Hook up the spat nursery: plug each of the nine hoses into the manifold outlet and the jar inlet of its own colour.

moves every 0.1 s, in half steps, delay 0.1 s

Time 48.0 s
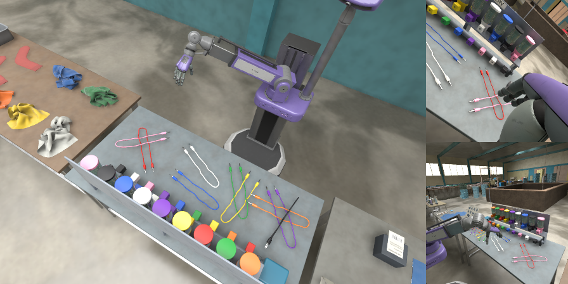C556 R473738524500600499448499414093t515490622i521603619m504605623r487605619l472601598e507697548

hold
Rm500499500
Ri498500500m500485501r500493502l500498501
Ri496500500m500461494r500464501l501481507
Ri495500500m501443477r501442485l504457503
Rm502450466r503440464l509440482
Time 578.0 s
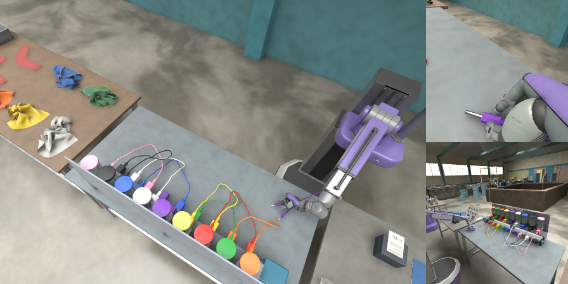C556 R616825367446583487487507599000t516540621i518563623m506534581r492530572l484531563e664774364

R500496500t504531483i504467486m501499496r500499496l500499496
R500488500t505532481i505465485m500499496r500499496
R500470500500500502500t505530483i504468487m500499496r500499496
R500450500500498504500t504522489i503477492m500499496r500500496l500501498
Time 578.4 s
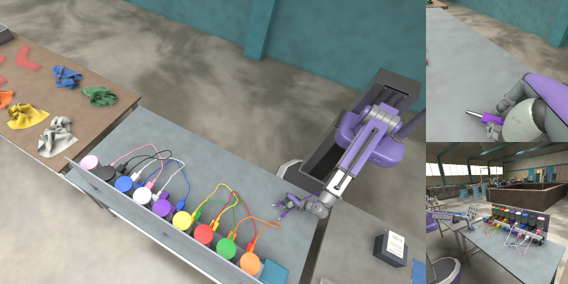C556 R616823366446583487487507599000t515540621i516563622m507533578r492529568l483530559e664773364

R502426498501494506500t503515494i503484496m500499496r500500496
R504406496503490512500m500499496r500500496
R505388490505486516500m500499496
R505378486504482520500t503519491i503479494m500500497
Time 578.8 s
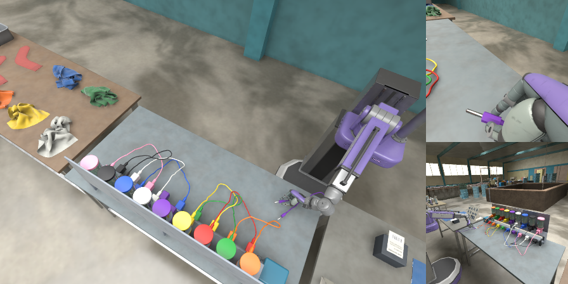C556 R616808366442580485482505598000t516539621i517564623m507532573r492529565l483531557e667763365

R503372482502478520500t503523489i503476492m500500497
R504372478498476520500t504526486i503473490m500501498
R502372470497476518500t505529484i504469488
R499374466497476516500t506532481i505466485
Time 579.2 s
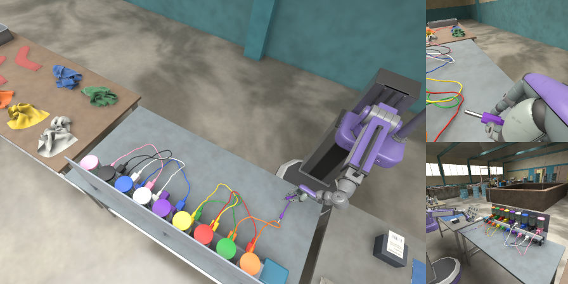C556 R617783361435572477467501594000t515539621i518563623m507532570r492529564l483531556e674746367

R495376463495474514500t507533480i505465484
R493376461495474514500
R491376461493474513500i507465485
R489374461493474511500
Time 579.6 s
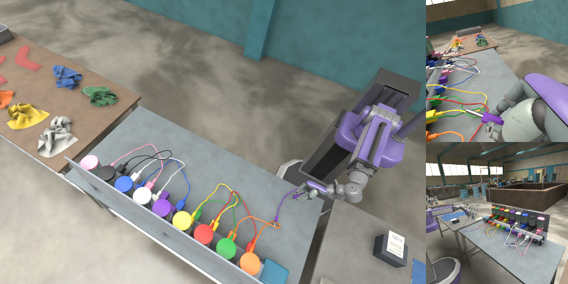C556 R616758353434566464452500588000t515540621i516563622m507533570r492529564l483531556e678730369

R489374465491474511500
R490372471491476511500
R492370477491476513500
R494368481491474513500
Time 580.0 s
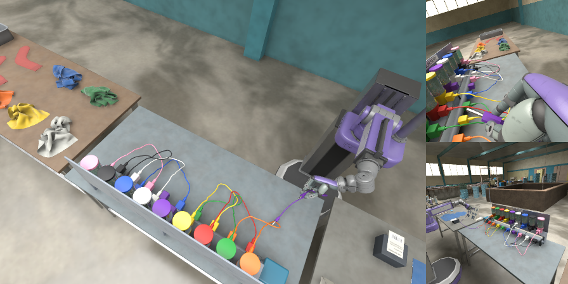C556 R614733346437560450438500578000t516540621i516563622m507533570r492529564l483531556e679712371

R497370488489474511500
R502368496489476511500
R506368504489478511500
R509368511489480511500
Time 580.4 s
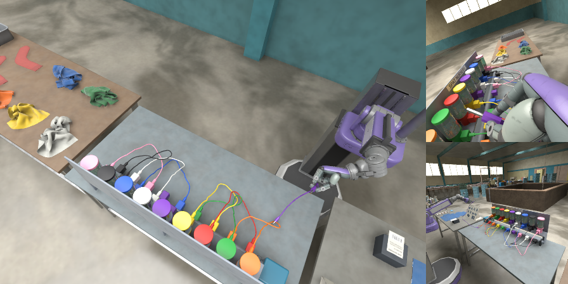C556 R614707343443552437426500567000t516540621i516563622m507533570r492529564l483531556e679695376

R513368515489484509500
R515370517489486509500t505532481i507464484
R513370517489486509500
R511370515487486509500
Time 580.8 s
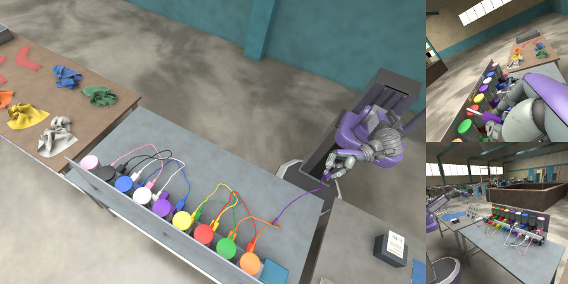C556 R617681346447544427419500559000t516540621i516563622m507533570r492529564l483531556e680677383

R509374513487486507500
R507384511489488507500
R505408508492490505500
R503434506494494503500
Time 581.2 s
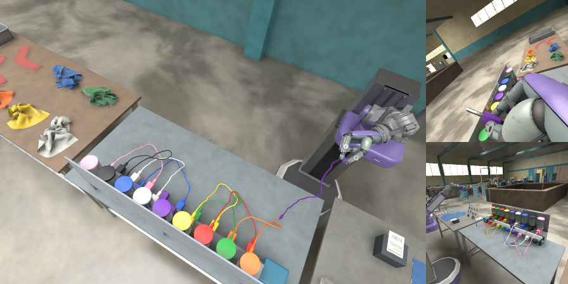C556 R619657348452537420414500551000t516540621i516563622m507533570r492529564l483531556e680660389

R502462504496496502500
R500484502
hold
hold
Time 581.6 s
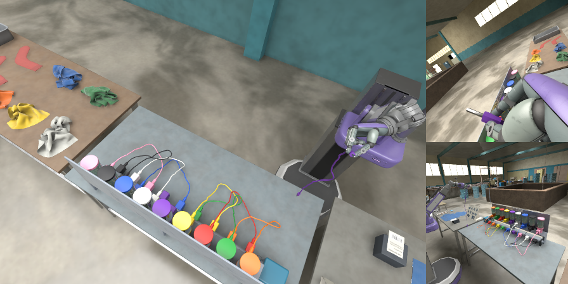C556 R620650348454535418413500549000t516540621i516563622m507533570r492529564l483531556e680653390

hold
R500498502
hold
hold
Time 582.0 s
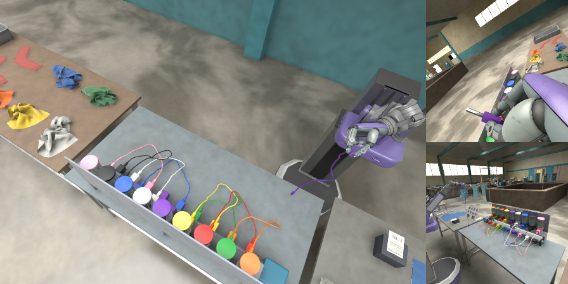C556 R620650348454534418413500549000t516540621i516563622m507533570r492529564l483531556e680654390

hold
hold
B500496500
B501488500
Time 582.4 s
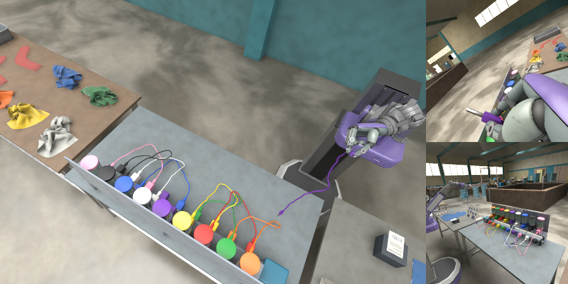C556 R620650348454534418413500549000t516540621i516563622m507533570r492529564l483531556e680653390

B501479500
B501470500
B502463500
Rt504529484i506467487 B503455500
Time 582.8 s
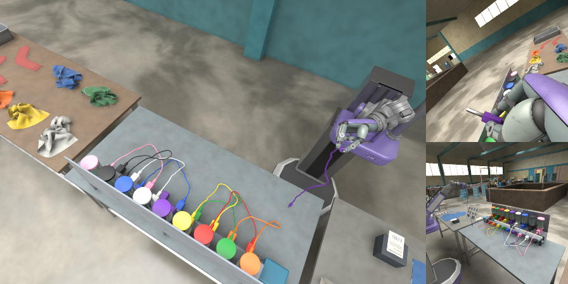C556 R611650353454534418413500549000t516540621i516563622m507533570r492529564l483531556e673653395

Rt502522490i504476492r500500498l501500500 B503449500
Rt501514494i502484495m500499499l501500499 B502443500
Rm500500499 B503439500
Rl500500501 B503434500
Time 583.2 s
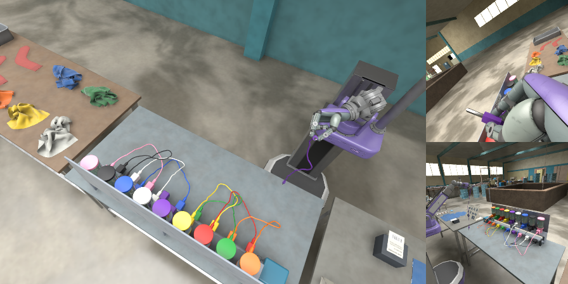C556 R591650364454534418413500549000t515539621i516563622m507532569r493528563l483531555e654653405

Ri503483496 B504431500
B503430500
B503430500
B503430500
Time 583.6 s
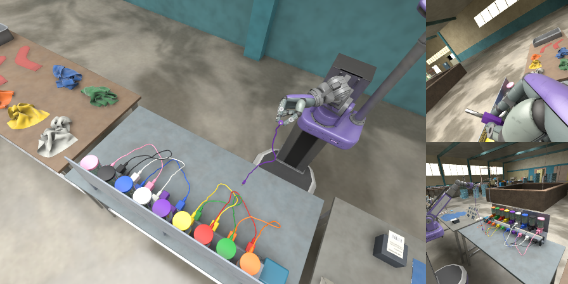C556 R565650379454534418413500549000t515538622i516563622m507532569r493528563l483531556e628653419

Rt503517493i501485496 B504432500
B504434500
B503438500
B503443500
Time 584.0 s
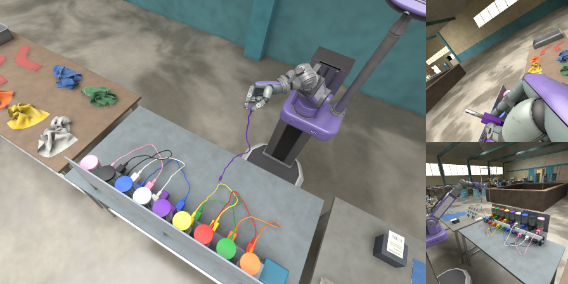C556 R539650393454534418413500549000t515538622i516562622m507532569r493528563l483531556e602653434

B503447500
B502454500
B502462500
B501470500
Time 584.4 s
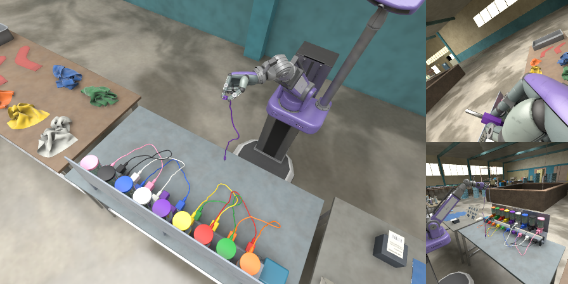C556 R520650404454534418413500549000t515538622i516562622m507532569r493528563l483531556e582653445

B501478500
B501487500
hold
hold
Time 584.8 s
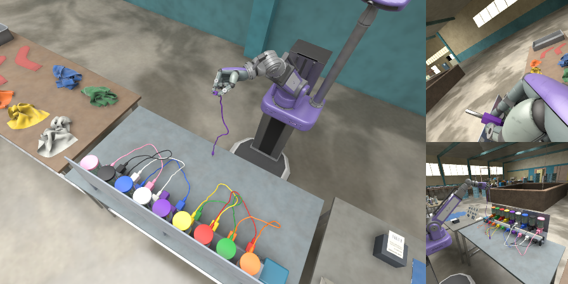C556 R513650408454534418413500549000t515538622i516562622m507532569r493528563l483531556e574653450

hold
Rt504518492i502486496
hold
hold
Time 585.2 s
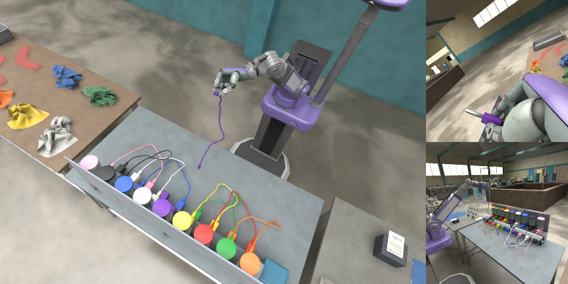C556 R513650407454534418413500549000t515538622i516562622m507532569r493528563l483531556e574653450

hold
hold
hold
hold
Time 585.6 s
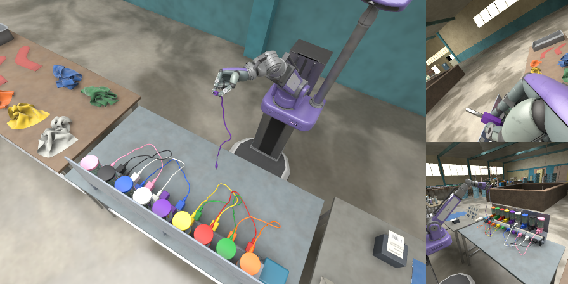C556 R513650407454534418413500549000t516538622i516562622m507532569r493528563l483531556e574653450

hold
hold
hold
hold
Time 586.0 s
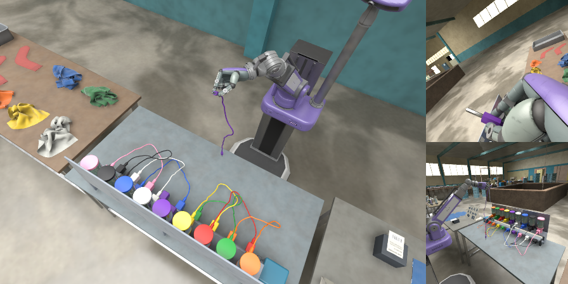C556 R513650407454534418413500549000t516538622i516562622m507532569r493528563l483531556e574653450

hold
hold
hold
hold
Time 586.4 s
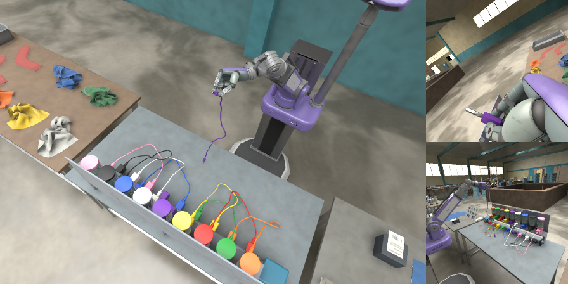C556 R513650407454534418413500549000t516538622i516562622m507532569r493528563l483531556e574653450

hold
hold
hold
hold
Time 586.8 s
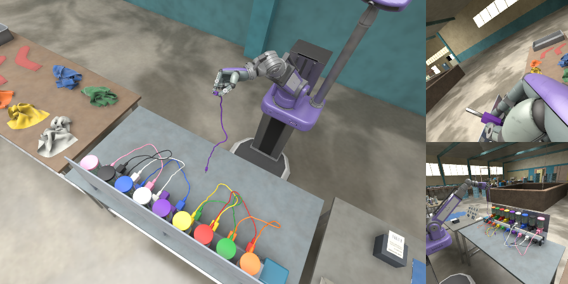C556 R513650407454534418413500549000t516538622i516562622m507532569r493528563l483531556e574653450

hold
hold
hold
hold
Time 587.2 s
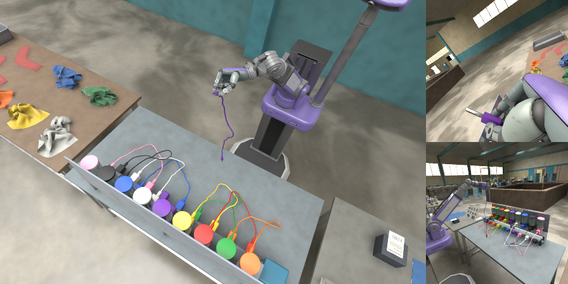C556 R513650407454534418413500549000t516538622i516562622m507532569r493528563l483531556e574653450

hold
hold
hold
hold
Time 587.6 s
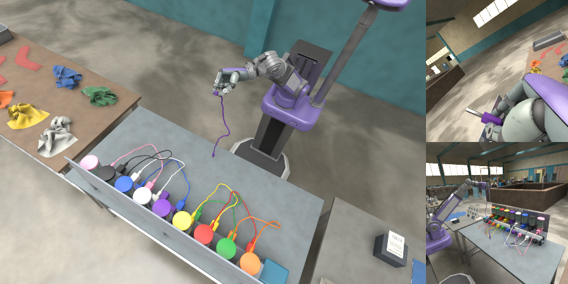C556 R513650407454534418413500549000t516538622i516562622m507532569r493528563l483531556e574653450

hold
hold
R496514502
R492532501502500498500
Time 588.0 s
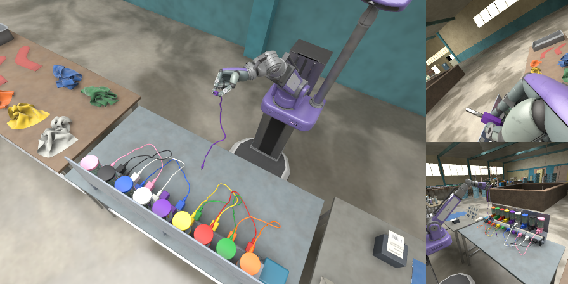C556 R513650407454534418413500549000t516538622i516562622m507532569r493528563l483531556e574653450

R484562499506500497500
R476586498510500495500
R470608498511500493500
R466620495511500493500t503522490i503482495m500500501
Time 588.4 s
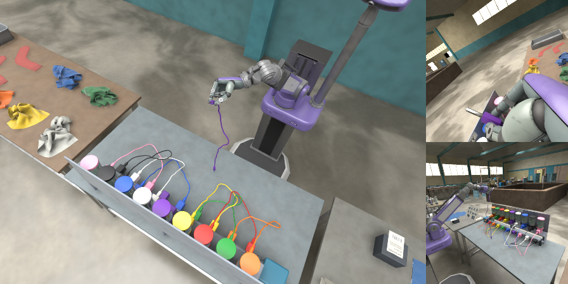C556 R510664407455539420413500549000t516538622i516562622m507532569r493528563l483531556e571662449

R464626493513500493500t504525487i504479493
R464624493513500493500t504529485i504475491
R462624493513500493500t504531483i504471489
R462624493513500493500t505532481i503466485
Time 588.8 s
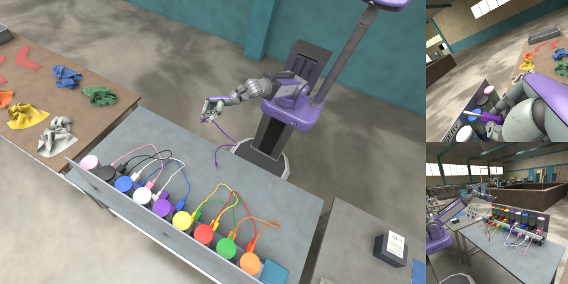C556 R503690405457547423413500549000t515540621i520563623m507532570r493528563l483531556e566679448

R466622497517500491500t508532481i502464484
R468622503519500490500i505464484
R469624511521500488500t510532480
R471624516525502486500
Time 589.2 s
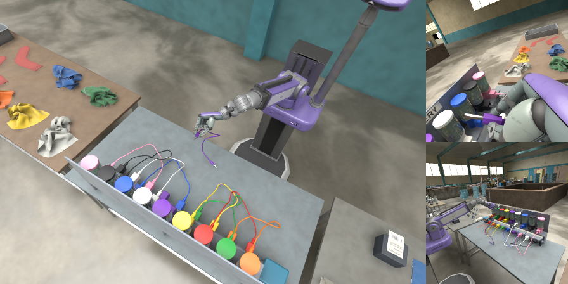C556 R496715405460557428413500549000t513540621i516563622m507532570r493528563l483531556e559695446

R471622516527502484500
R469622509527500484500
R468620497525500486500
R470616479523502488500
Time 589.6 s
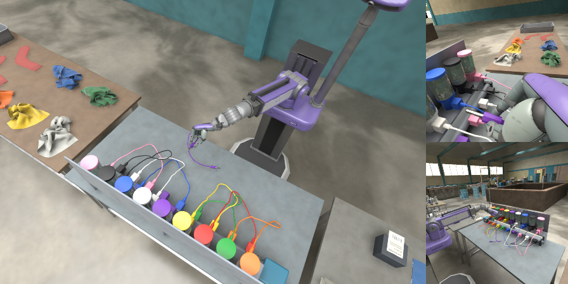C556 R490741408466572440413500549000t515540621i516563622m507532570r493528563l483531556e552709444

R469612459519502490500
R468610445517502489500
R467606439515502491500
R469606439513502493500
